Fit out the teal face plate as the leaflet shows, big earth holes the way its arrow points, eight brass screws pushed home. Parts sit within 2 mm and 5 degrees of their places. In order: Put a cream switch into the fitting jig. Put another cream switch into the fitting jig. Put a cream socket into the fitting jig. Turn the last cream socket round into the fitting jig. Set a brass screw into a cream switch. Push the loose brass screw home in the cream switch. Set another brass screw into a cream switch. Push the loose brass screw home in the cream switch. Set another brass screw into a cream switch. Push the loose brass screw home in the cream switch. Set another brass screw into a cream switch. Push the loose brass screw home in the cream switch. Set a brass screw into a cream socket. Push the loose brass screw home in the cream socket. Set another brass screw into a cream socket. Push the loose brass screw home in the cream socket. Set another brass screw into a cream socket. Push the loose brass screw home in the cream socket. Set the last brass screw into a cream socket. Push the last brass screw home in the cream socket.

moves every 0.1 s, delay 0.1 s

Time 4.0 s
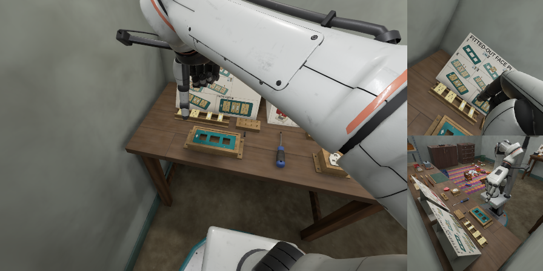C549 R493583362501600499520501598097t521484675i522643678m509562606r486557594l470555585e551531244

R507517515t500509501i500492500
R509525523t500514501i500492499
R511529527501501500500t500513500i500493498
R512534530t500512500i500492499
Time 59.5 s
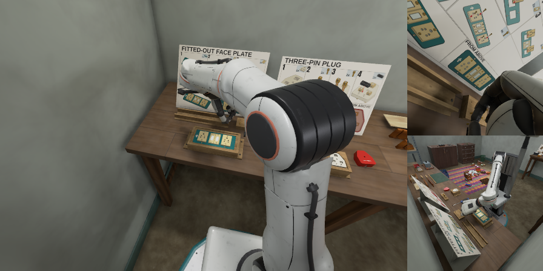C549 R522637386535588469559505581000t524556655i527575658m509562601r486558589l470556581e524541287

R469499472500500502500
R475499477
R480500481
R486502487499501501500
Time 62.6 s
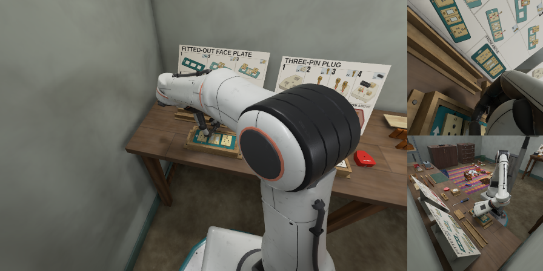C549 R508642374532590470559506580000t524556655i527575658m509562599r486558588l470556580e521540282

R501501498508499510500
R502500498511499512500
R503500497512500514500
R503501497511500513500
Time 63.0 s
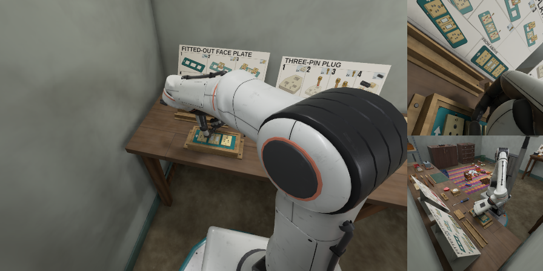C549 R513641374518597482558504582000t524556655i527575657m509562597r486559587l469557579e535534271

R501501498507500508500
R499502499
R500502500
R502503501
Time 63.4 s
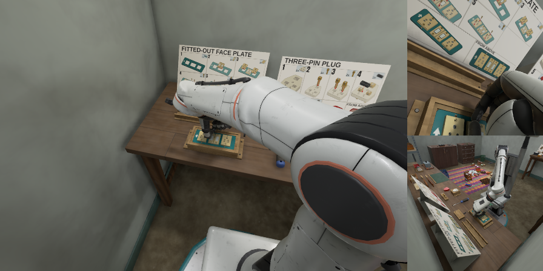C549 R512642374508599491557503582000t524556655i527575657m509562597r486559587l469557579e537533267

R503504500
R504504498
R503505497
R501506497
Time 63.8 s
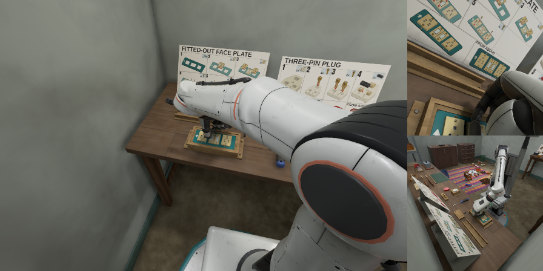C549 R513642375508599491557503582000t524556654i527575656m509562597r486559587l469557579e537533267

R499506498
R499506500
hold
R502505499i500499500r500500499
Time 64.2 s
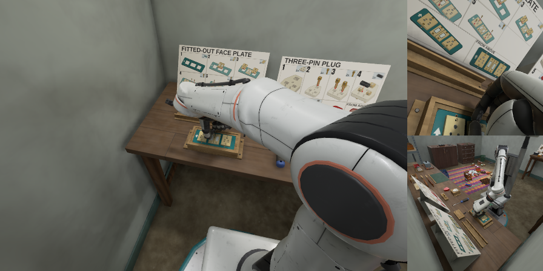C549 R513643375507599491557503582000t523556654i527575656m509562597r486559587l469557579e537533268

R502503499t501501500
R501501499t500499500i500501500r500500501
R501500499t500498500r500500501
R501499499t500497500i500502500
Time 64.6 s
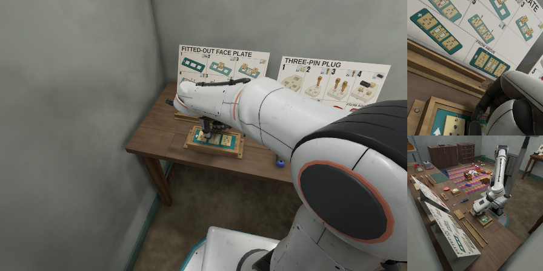C549 R513642374508599491557503582000t523556654i527575656m509562597r486558587l469557578e537533267

R501496498t500497500i499503500
R500494497t500494500i499508500m500500501r500500501l500500501
R499494495503500502500t501496500i499508500m500500503r500500503l500500502
R498496493505500505500r500499504l500500502
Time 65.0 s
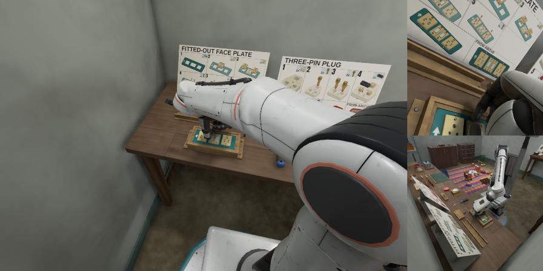C549 R513641374508599490557503582000t523552654i526579656m509562597r486558587l469557579e538533266

R499498492506500506500m500500503r500499504l500500502
R500499493506500505500m500500503r500500503l500500502
R501501495504500503500m500500503r500500502
R501503498m500500503l501499502
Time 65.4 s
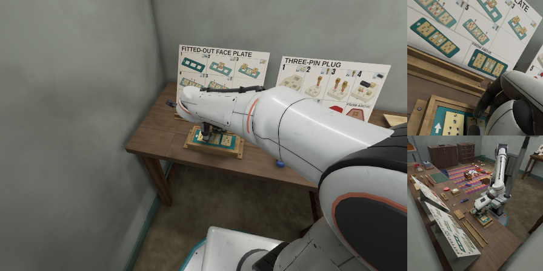C549 R511641371500600500557500582003t524549654i526585656m509562602r486558593l469557582e542531259

R500504500m500500503
R501505500r500500501
R501506499i499500501l501499501
R501507499
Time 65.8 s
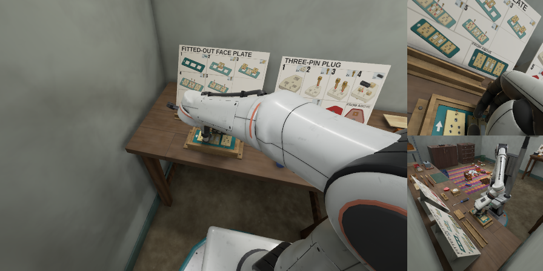C549 R511642371500600500557500582003t524549654i526584655m509562605r486557594l469556583e541531259

Ri499501503
Ri499502504
hold
Ri499503505
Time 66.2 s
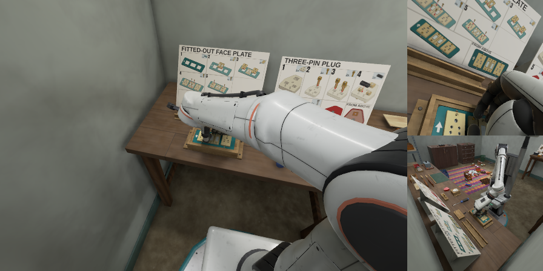C549 R511642372500600501557499582002t524549654i526583654m509562605r486557594l470555584e541531260

Ri499504505
R501502498
R501497497i498505505
R501494498
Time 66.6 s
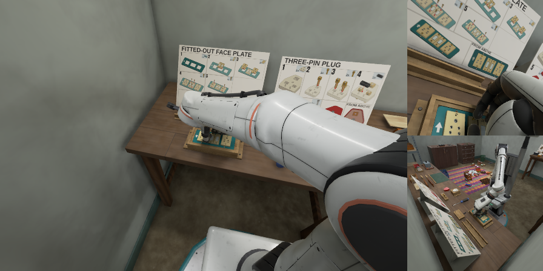C549 R511642372500600501557499582002t524549654i526583656m509562605r486557594l470555584e541531259

R501493499
R501494500i500501500
Ri501498497
hold
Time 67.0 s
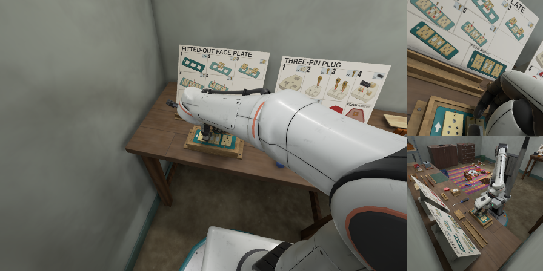C549 R511639371500600500557500582004t524549654i524587660m509562605r486557594l470555584e542531258

Ri500498498
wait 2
R502500501499500500500
R503500504498500499500
R504500505498500498500
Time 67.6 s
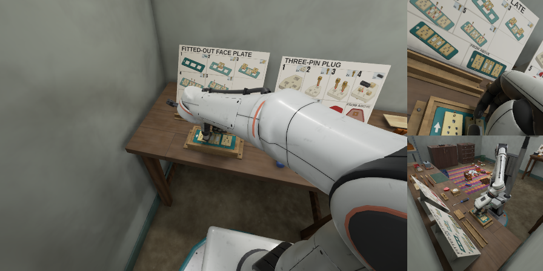C549 R512639371500600500557500582003t524549654i525585657m509562605r486557594l470555584e542531258

R504500505
R503501505498500499500
R502503503498500499500
R501504501498500499500
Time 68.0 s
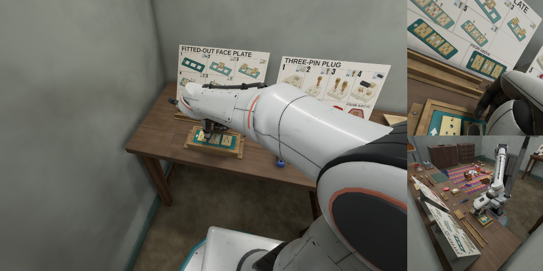C549 R513640374502600496557502582003t524549654i525585657m509562605r486557594l470555584e540532263

R501503500498500499500
R501503500498500498500
R500502500
R500501500499500499500
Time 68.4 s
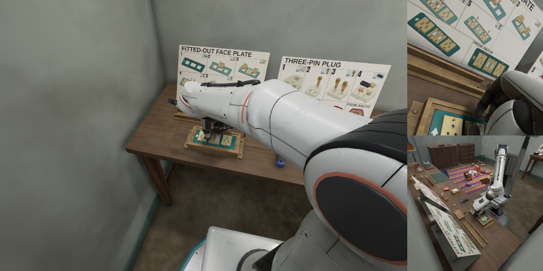C549 R513641374504600493557503582003t524549654i525585657m509562605r486557594l470555584e539532264

hold
hold
R501499499t500502501i500497500
Rt500504501i501495500
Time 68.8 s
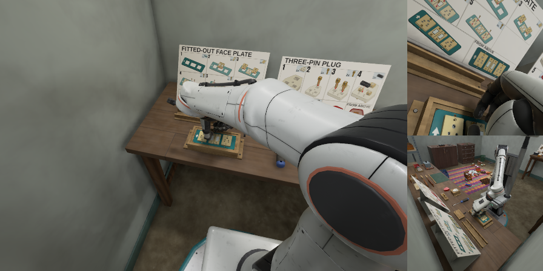C549 R513642374505600492557504582003t524549654i525585657m509562605r486557594l470555584e538532265

Ri501494499
Rt500504500i501494500
Rt500504500i500495500
Rt500504500i500495500
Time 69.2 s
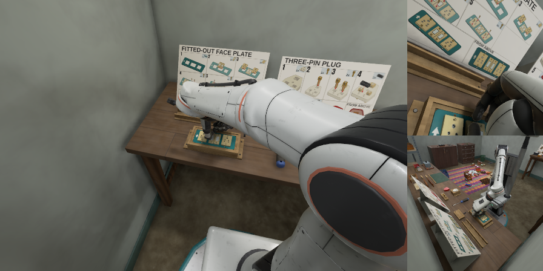C549 R513642374505600492557504582000t524553655i526579657m509562605r486557594l470555584e538532265

Rt500504500
Rt500500499i500499499
Rt500501498i500498498m500500497r500500497l500500498
Rm500500495r500500496l500501497
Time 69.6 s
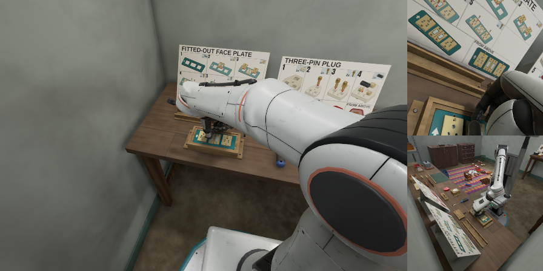C549 R513642374505600492557504582000t524556655i526576657m509562605r486557594l470555584e538532265

Rt500502499i500497499r500500496l501500496
Rm500500496r500500496l501501497
Rm500500497r500501496l500501497
hold
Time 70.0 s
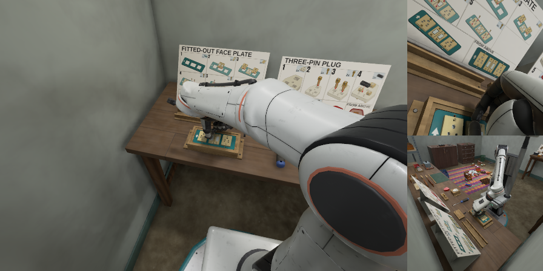C549 R513642374505600492557504582000t524556655i526575657m510562599r486557589l470556579e538532265

R501499499
R502499500
hold
R502501499
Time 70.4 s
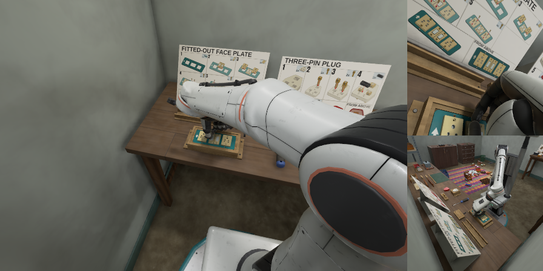C549 R513642374505600492557504582000t524556655i526575657m510562598r486558587l469557578e539532265

R501502499
R500502499
R499503499
R500503500
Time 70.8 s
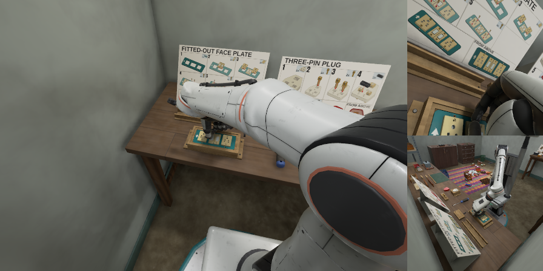C549 R513642374505600492557504582000t524556655i526575656m510562598r486558587l469557578e538532265

R502504501
R504504500
R504505498
R502505497500500500500
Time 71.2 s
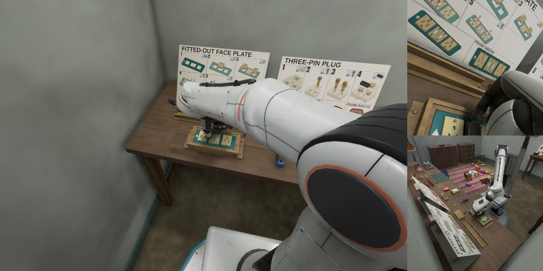C549 R514642375505600492557503582000t524555654i527574656m510562598r486558587l469557578e538532266

R501505497
R500506498
R500505499
hold
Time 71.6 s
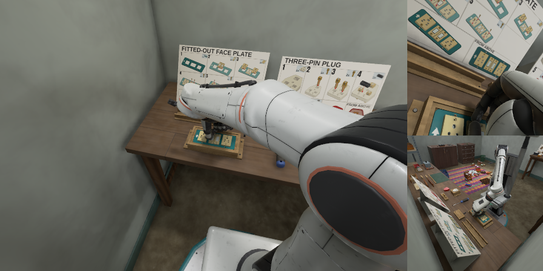C549 R514643374505600493557503582000t524555654i527574656m510562598r486558587l469557578e538532266

R501504499i500499500m500500499
R501502499t500501500
R501500499t500499500i500501500m500500501
R501499499t500498500m500500501
